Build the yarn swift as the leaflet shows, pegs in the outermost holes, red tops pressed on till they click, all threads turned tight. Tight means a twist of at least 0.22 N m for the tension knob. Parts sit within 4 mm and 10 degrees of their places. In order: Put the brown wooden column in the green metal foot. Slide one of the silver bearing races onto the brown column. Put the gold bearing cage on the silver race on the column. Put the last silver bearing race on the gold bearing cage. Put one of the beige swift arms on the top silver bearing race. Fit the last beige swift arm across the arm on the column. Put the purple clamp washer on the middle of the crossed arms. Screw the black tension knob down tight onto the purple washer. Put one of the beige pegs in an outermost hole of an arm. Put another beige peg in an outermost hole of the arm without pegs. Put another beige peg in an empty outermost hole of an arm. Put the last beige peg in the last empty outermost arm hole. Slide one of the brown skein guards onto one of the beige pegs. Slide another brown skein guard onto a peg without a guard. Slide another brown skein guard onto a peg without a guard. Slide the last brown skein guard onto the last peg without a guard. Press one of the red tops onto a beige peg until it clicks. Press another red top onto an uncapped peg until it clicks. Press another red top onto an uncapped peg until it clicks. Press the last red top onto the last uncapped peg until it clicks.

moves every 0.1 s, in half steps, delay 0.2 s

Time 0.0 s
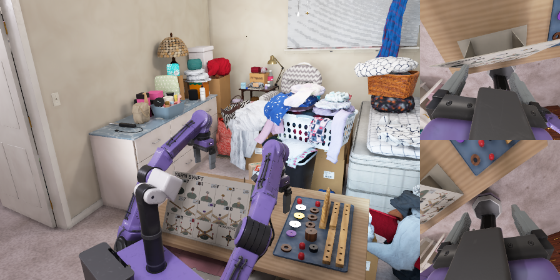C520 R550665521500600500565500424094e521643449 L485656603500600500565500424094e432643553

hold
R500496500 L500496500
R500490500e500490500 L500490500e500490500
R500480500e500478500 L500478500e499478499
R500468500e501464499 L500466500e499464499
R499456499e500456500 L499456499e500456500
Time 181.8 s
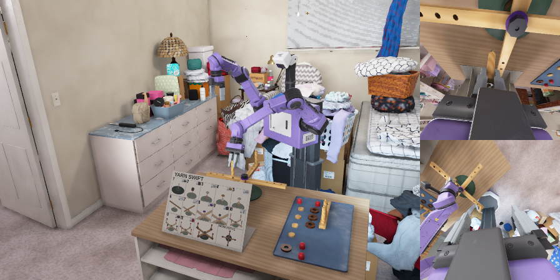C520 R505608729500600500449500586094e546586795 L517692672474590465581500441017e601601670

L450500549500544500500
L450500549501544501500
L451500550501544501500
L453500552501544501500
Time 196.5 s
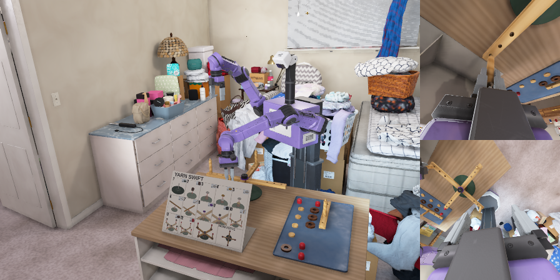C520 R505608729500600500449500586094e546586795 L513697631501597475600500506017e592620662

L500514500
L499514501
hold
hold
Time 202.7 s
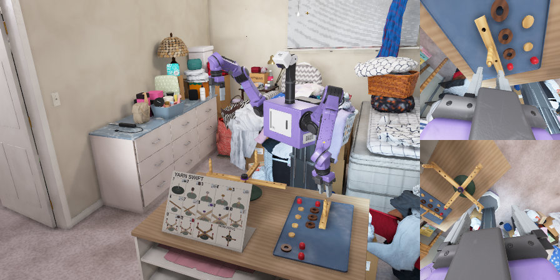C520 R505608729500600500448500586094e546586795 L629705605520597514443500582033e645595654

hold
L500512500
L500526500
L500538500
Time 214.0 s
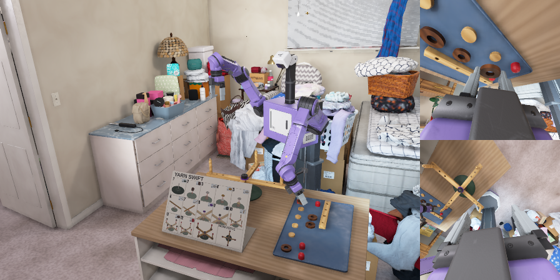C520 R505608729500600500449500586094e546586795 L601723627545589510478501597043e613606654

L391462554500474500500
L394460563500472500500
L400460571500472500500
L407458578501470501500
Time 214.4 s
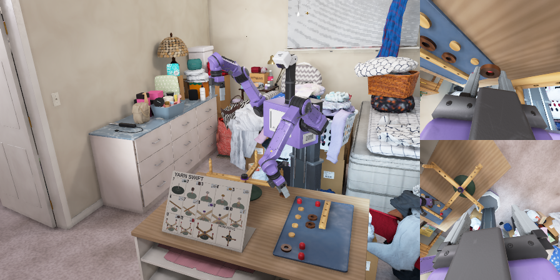C520 R505608729500600500448500586094e546586795 L580716637542589517462501592043e605606660

L418458587501470501500
L426456595501468501500e486482536
L437456605500468500500e492476539
L448456610500468500500
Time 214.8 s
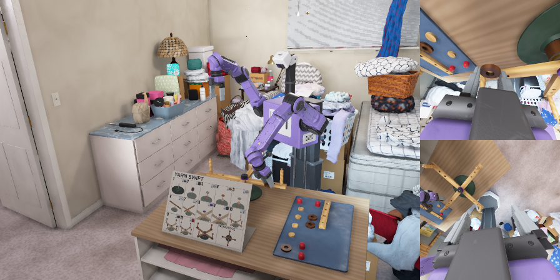C520 R505608729500600500449500586094e546586795 L562707656537589526442500582043e600604667

L461458616500470500500
L473458619501470501500
L484458621503472500500
L494460622503472500500
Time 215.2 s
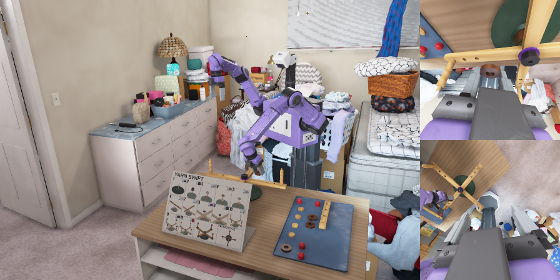C520 R505608729500600500448500586094e546586795 L556700675532589531429501570043e600597676

L504462623500474500500
L511464621500474500500
L518466622500476500500
L522468618503476500500
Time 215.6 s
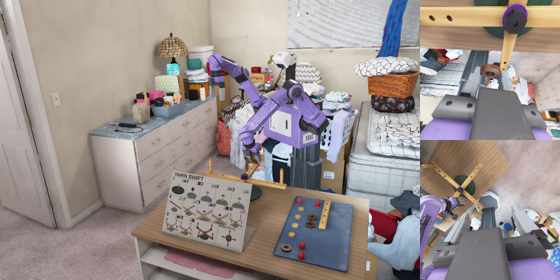C520 R505608729500600500448500586094e546586795 L555693698526589536418501557043e605590687

L524472604501480501500
L524478584501484501500
L516488550
L508494521501496499500
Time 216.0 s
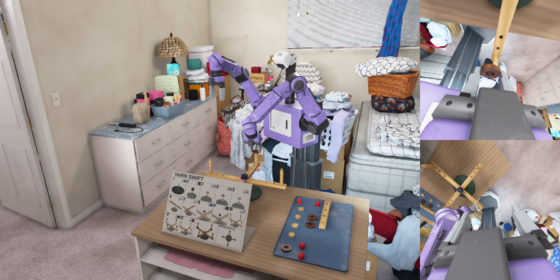C520 R505608729500600500448500586094e546586795 L560687720520589540411500545043e612584695

hold
hold
hold
L499504518
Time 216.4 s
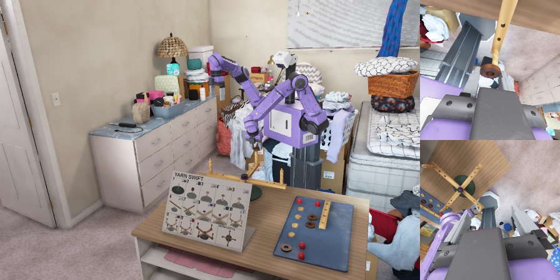C520 R505608729500600500448500586094e546586795 L561687721520589541410500544043e613583696

L502506537e496502507
L502508545e496504499
L500506541e496502496
L500504527
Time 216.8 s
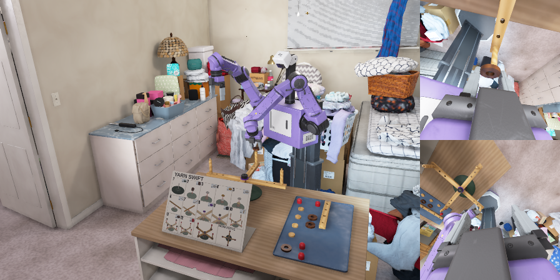C520 R505608729500600500449500586094e546586795 L561688726521589540410501544043e612583697

L499504513
L500508503
L500512500
L500516500
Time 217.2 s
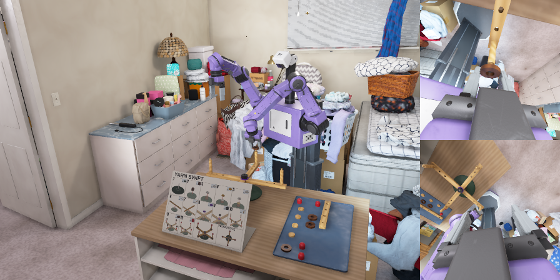C520 R505608729500600500448500586094e546586795 L561689730521589541410500544043e611584697

L500518500
L500518500
L500516500499500501500
L500512500
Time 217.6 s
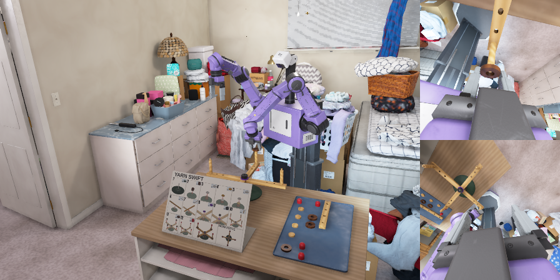C520 R505608729500600500448500586094e546586795 L561692730521589541410500544043e609585697

L501512501
hold
L500504500
hold
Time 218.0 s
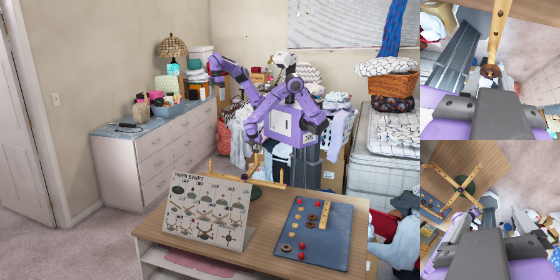C520 R505608729500600500448500586094e546586795 L561694730520589540410500544043e608586697

hold
L500524500
L500550500
L500566500
L500568500
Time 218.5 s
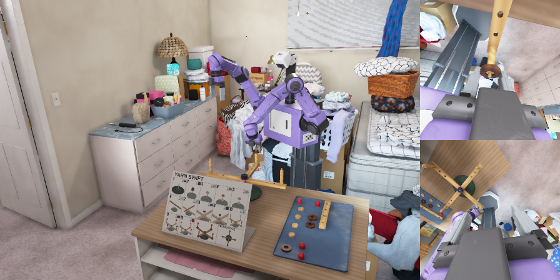C520 R505608729500600500448500586094e546586795 L561697730520589540410500544043e605587697

L500568500
L503564500
L503544500
L500522500
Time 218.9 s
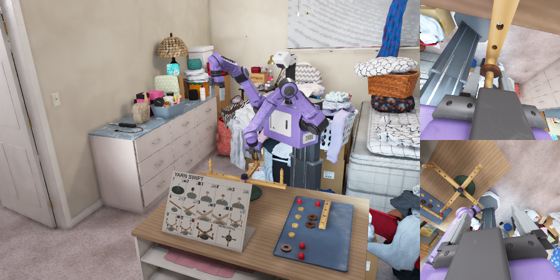C520 R505608729500600500449500586094e546586795 L561710730520589540410500544043e597594696

hold
hold
L500502500500500500512
hold
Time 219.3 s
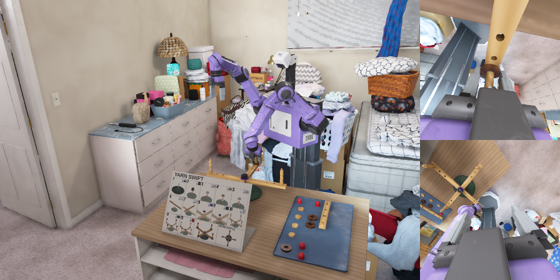C520 R505608729500600500448500586094e546586795 L561714730520589540410500544043e595595696

hold
hold
L500494500
L501474499
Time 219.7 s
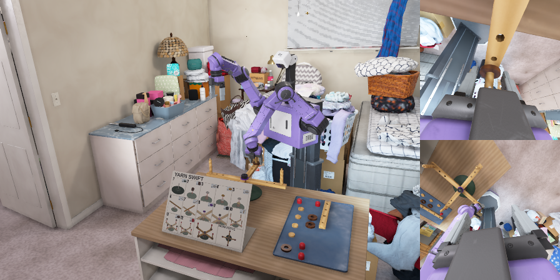C520 R505608729500600500449500586094e546586795 L561715730520589540410500544055e595596696

L500448494
L498416487500504500500
L498394479500506500500
L496384469500510500500
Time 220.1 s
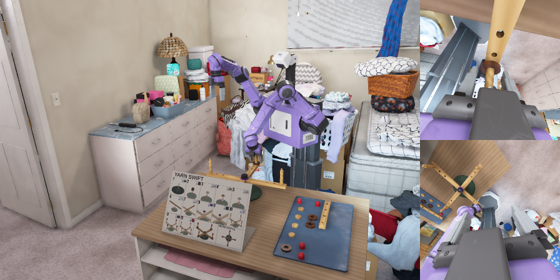C520 R505608729500600500449500586094e546586795 L561708729520589540410500544055e601591695

L495388458501512499500
L493414431501520499500e539482478
L493446404501528499500
L494478386500534497500
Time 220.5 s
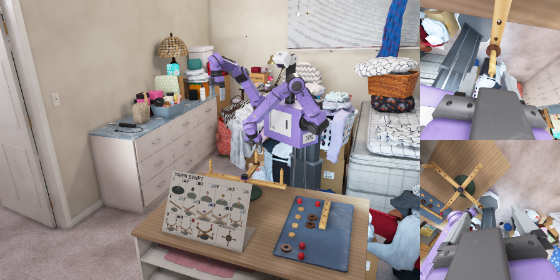C520 R505608729500600500448500586094e546586795 L560687723522589539413499550055e612584693

L497500376499538499500
L501512371499540499500
L508514369500540500500
L517516372500540500500
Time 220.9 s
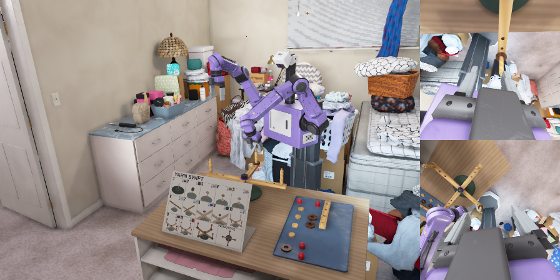C520 R505608729500600500449500586094e546586795 L559683699531589532429500570055e611587684

L524516373499542499500
L530516373499542499500
L536516375499542499500
L544516378500542500500
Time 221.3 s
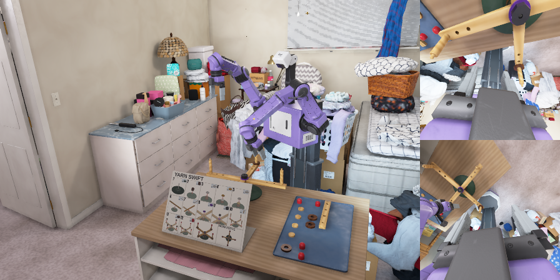C520 R505608729500600500448500586094e546586795 L561686678538589525446500584055e610591675

L551518379497544500500
L558520383497544500500e532512453
L563524390499544499500e536514452
L566540398500540500500
